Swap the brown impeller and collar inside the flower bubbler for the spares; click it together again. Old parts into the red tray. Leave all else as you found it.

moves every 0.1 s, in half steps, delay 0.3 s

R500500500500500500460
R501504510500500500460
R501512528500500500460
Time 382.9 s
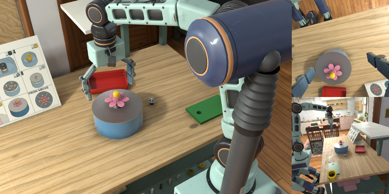C540 R472672461500600501415500448138e548593418

R502526552500500500460
R502538572
R504542586
R504540590
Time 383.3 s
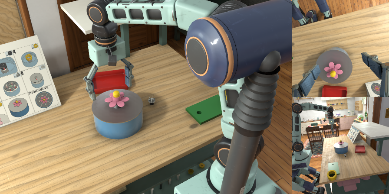C540 R472675467500600501415501448104e546594421

R503530576500500500500
R502516554
R502506532
hold
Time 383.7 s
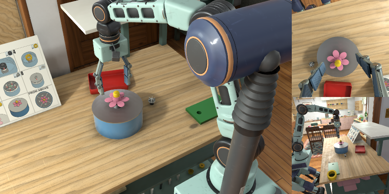C540 R473683485500600500415500448090e539598431

hold
hold
R500504500500500500460
R500520500500500500460
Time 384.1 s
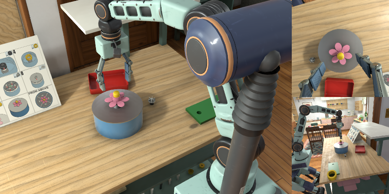C540 R473684489500600500415500448090e538599433

R502538500500500500460
R502550498500500500466
R502554500
R500546500
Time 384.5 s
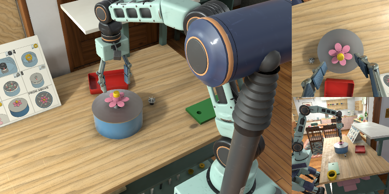C540 R473688489500600500415500448070e537599433

R500530500
R500514500
hold
hold
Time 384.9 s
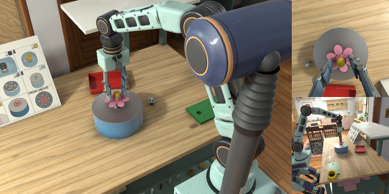C540 R473698489500600500415500448048e536600435

R500500500500500500460
R500500500500500500460
R500500500500500500460
R500500500500500500463
hold
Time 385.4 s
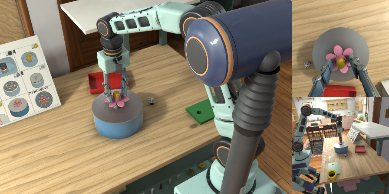C540 R473699489500600500415500448037e536600435

hold
R502498500
R502494500
R502490500
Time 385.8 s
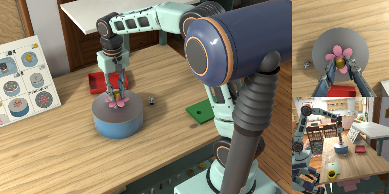C540 R473699489500600500415500448028e536600435

R502482500
R500482500
hold
hold
R500500500
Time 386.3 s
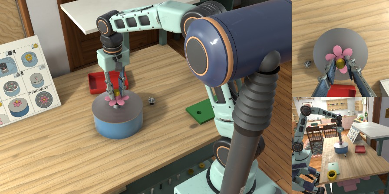C540 R473695489500600500415500448028e536600434

hold
R500498500
R502488500
R508476499498500502500
R534478496
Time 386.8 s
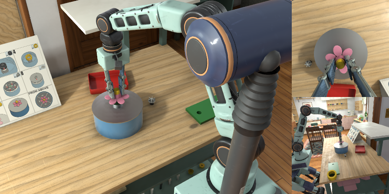C540 R473695489500600500415500448028e536600434

R560488495
R582500493
R596510491
R600518491
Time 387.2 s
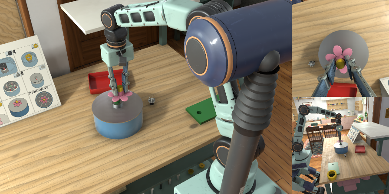C540 R480691489499600500415499448028e542597431

R598526491
R590534492
R582546493
R552562494
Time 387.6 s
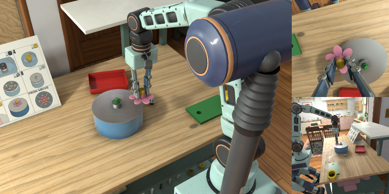C540 R502695486499600500415499447028e552593422

R524576497
R508586499
R502582500
R500566500502502500500
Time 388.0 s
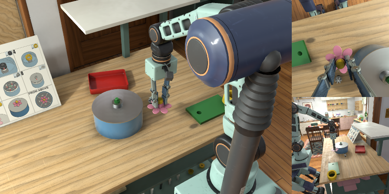C540 R514709485499600499415499447028e554593423

R500546500
R500528500
R500520500
hold
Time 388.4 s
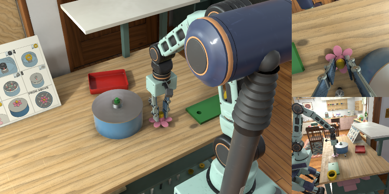C540 R514724485500600500415500448028e549595430

R500502498
hold
hold
R500500502500500500527
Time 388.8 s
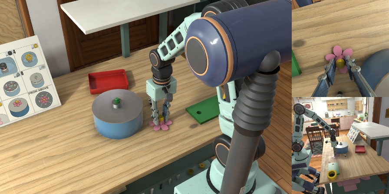C540 R514726485500600500415500448028e548596432

hold
R500500500
hold
hold
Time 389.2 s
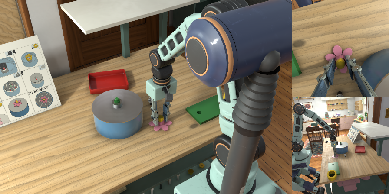C540 R514726485500600500415500448042e548596432

hold
R500498500
R500482500
R500460500
R500434500
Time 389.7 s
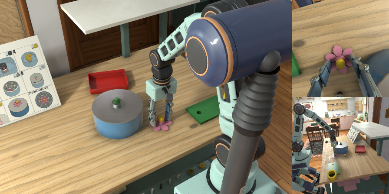C540 R514726485500600500415500448056e548596432

R496412500
R482404502
R462406504
R434424507
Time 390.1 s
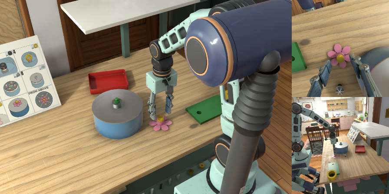C540 R514712485500600500414500448056e553593424

R410444508498498500500
R394466510
R390480510
R396492510500500500500
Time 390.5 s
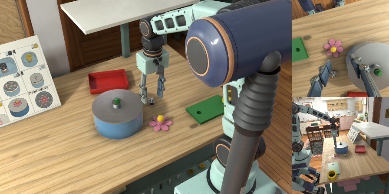C540 R501695487500600500415500448056e552593423

R406502507
R434514506
R464522504
R484514502
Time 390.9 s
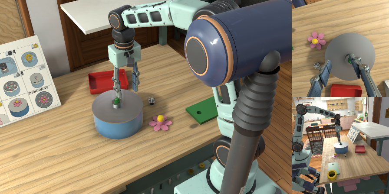C540 R476693489500600500415500448056e540598432

hold
hold
hold
R500516500
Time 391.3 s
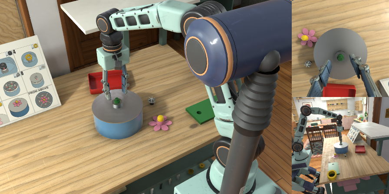C540 R473695489500600500415500448056e536600435

R500530500
R500538500
R500540500
R502534500
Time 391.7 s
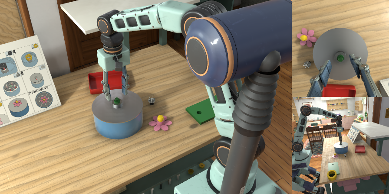C540 R473699489500600500415500448056e536600435

R500522500
R500512500
hold
hold
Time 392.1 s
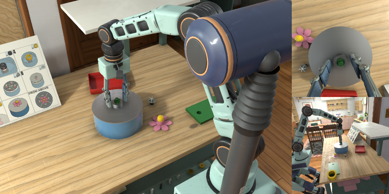C540 R473706489500600500415499448056e534602437

hold
R500498500500500500460
R500500500500500500460
R500500500500500500460
R500500500500500500460
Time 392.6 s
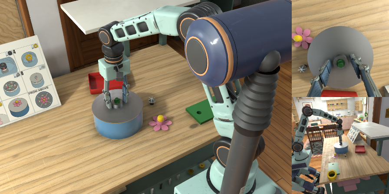C540 R473706489499600500415499448052e534602437

R500500500500500500490
R500500500500500500490
R500492500500500500490
R500478500
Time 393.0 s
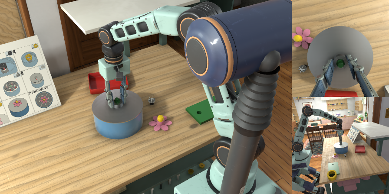C540 R473706489499600500415499448038e534602437

R500460500
R500444500
R500434498
R498426496
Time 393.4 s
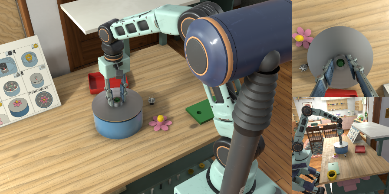C540 R473702489499600500415499448038e535601436

R492436479
R480458448
R471482423
R468502411
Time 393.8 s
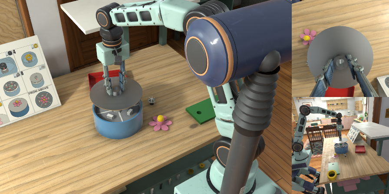C540 R472687487499600500415499448038e538599432

R465520407
R465528405
R465534409
R468538411
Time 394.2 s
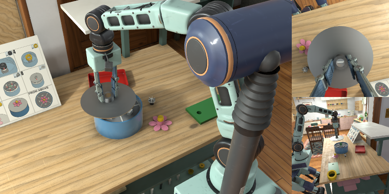C540 R465687469499600500415500448038e539597425

R470544415
R471546419
R477554436
R486564463498500500500
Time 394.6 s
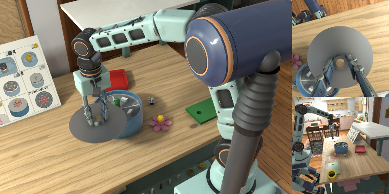C540 R458696449499600500415500448038e536597422

R494574485
R500582496
R502576498500500500500
R500556500
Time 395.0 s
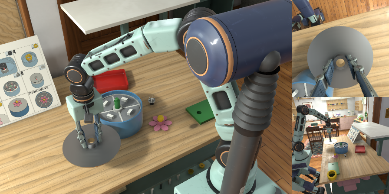C540 R454710439500600499415500448038e530599422

R500536500
R502524502
R502516502
hold
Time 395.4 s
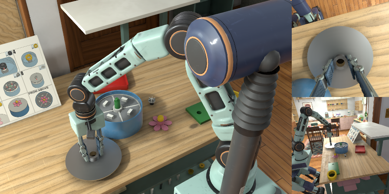C540 R454724439500600499415500448038e524603425

hold
R500500500502500500517
hold
hold
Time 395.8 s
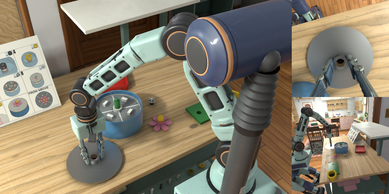C540 R454726439500600499415499448038e523603425

hold
R500498500
R498484500
R500466500
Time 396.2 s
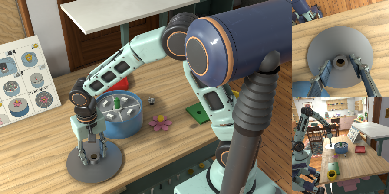C540 R454726439500600500415500448055e523603425

R505446507
R508430521
R515428545
R521436564
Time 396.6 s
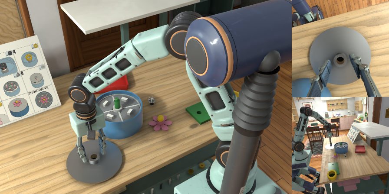C540 R454719440500600500415500448055e526601424

R527446577
R532454583
R532460585
R532466587
